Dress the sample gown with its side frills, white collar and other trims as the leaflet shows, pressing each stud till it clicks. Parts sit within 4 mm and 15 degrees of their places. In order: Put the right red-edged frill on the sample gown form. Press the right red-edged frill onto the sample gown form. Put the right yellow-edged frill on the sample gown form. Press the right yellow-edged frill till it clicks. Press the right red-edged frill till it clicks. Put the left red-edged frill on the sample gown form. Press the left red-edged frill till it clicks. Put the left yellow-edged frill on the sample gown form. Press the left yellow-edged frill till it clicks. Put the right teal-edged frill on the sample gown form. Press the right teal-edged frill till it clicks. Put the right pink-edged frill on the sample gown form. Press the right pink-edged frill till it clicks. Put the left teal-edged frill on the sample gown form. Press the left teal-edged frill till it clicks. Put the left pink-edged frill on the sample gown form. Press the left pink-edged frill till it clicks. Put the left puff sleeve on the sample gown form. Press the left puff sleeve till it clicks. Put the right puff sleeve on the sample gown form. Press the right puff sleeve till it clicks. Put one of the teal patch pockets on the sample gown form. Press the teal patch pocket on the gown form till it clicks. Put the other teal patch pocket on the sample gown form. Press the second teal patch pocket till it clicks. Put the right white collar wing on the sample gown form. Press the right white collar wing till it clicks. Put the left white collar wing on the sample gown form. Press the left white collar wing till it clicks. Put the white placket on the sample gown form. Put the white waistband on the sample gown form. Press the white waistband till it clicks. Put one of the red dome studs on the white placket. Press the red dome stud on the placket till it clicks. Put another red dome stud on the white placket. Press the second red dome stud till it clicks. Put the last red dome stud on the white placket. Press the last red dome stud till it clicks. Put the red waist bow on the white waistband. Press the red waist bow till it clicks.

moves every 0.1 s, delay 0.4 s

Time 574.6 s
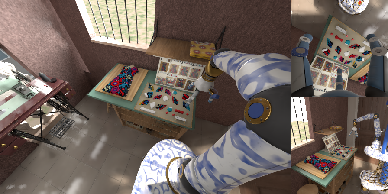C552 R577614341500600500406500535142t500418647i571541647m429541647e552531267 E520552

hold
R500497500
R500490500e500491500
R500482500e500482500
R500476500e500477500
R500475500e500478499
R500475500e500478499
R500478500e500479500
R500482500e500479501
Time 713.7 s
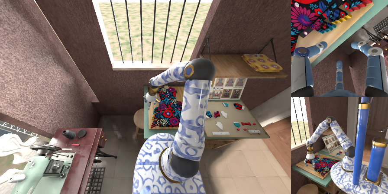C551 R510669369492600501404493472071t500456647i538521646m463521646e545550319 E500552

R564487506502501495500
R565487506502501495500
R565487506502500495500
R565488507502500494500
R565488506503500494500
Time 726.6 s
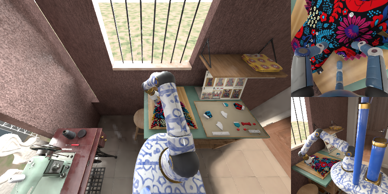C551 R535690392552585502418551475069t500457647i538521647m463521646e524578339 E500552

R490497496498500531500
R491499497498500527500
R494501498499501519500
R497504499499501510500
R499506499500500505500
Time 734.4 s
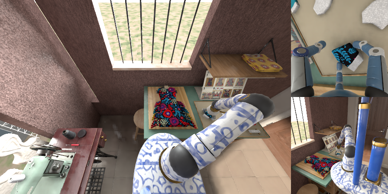C551 R650697361536590524424543451078t500452647i541523647m459523646e603576302 E500552

hold
hold
R500499500t500501500
R500495500
R500490500
R500488500
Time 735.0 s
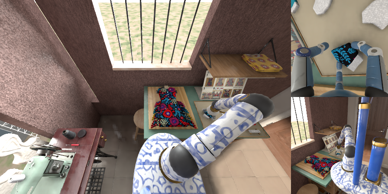C551 R650697361536590524424543451068t500460646i537521647m462521647e603576303 E500552

R500488500
hold
hold
hold
R500499500
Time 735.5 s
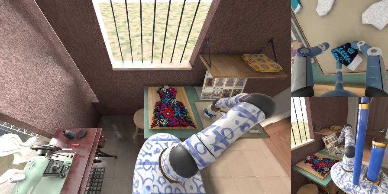C551 R650694361536590524425543451067t500461646i537520647m462521647e603574301 E500552

hold
hold
hold
hold
hold
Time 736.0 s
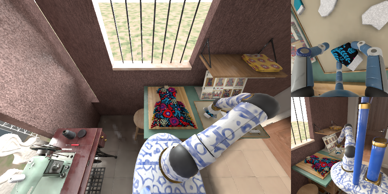C551 R650692361536590524424543451067t500461646i537520647m462521647e603573300 E500552

hold
R493497498
R484493495
R470487491
R456482488e472467503
R446478486500501500500e471465497
R441477486e472467493
R439480490e473472494
R437483496499501500500e472477499
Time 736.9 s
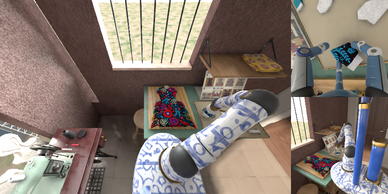C551 R644689359536590524425544451067t500461646i537520647m462520647e598567302 E500552

R436486502e472483504
R436488507
R436491513
R439495519
R440499526
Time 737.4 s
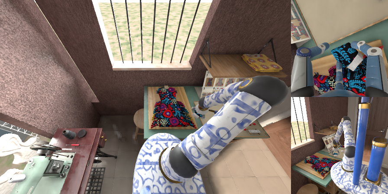C551 R614678354537589524424545452067t500461646i537520647m462520647e583552300 E500552

R442501532e485512528
R444503535
R445504535
R444503536500499500500
R444503536
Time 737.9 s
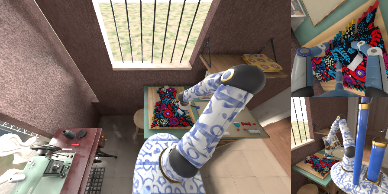C551 R582674362538590524424545453067t500461646i537520647m462520647e570548307 E500552

R447504538e480525529
R453506540501499501500
R464510546
R473514553
R482518557500499501500
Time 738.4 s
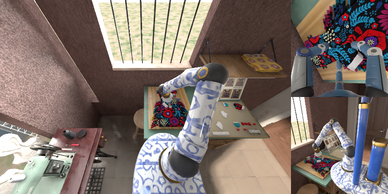C551 R553676381538590523424544452067t500461646i537520647m462520647e559558324 E500552

R488519560501498501500e483551527
R491519559e482553522
R493517553e478552518
R496513539502499500500e481541511
R498507525
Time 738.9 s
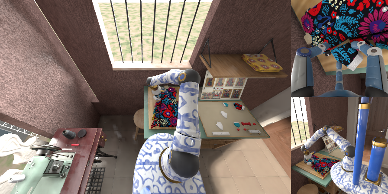C551 R535681403537590523424543451067t500461646i537520647m462520647e549577339 E500552

R500503512
hold
R502499502
hold
hold
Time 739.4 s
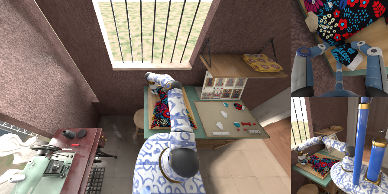C551 R530690429536591523425542450067t500461646i537520647m462520647e540601347 E500552

hold
hold
hold
hold
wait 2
R501494499
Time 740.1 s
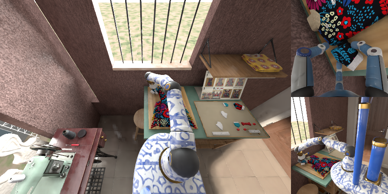C551 R531690431536590525425543450067t500461646i537520647m462520647e539602347 E500552

R503486499
R507475498
R512467496
R517469494
R522477493
R520489494
R514496495
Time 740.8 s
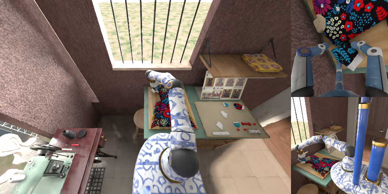C551 R533683430536590525425543450067t500461646i537520647m462520647e541597346 E500552

R507500497
hold
R501500500
hold
hold
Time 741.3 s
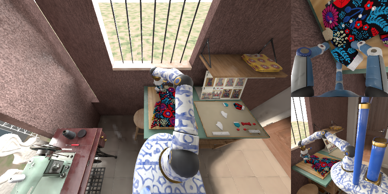C551 R542675427536590525425543450067t500461646i537520647m462520647e549587343 E500552

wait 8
R496502501
R491505502500500501500
R483513504
R479520505500500501500
R479526505e486526508
R483528505500499499500
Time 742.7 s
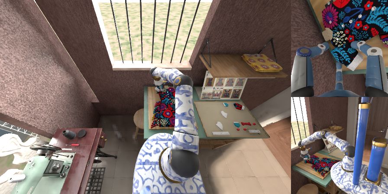C551 R541675427536590524425543450067t500461646i537520647m462520647e549587343 E500552

R489523504
R494515502501500499500
R497507501
hold
hold
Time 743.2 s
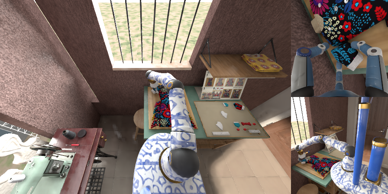C551 R531687430535591524425542449067t500461646i537520647m462520647e542598346 E500552

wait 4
R501500500
R503503499500500499500
R504506499
R503506500500500499500
R502505500
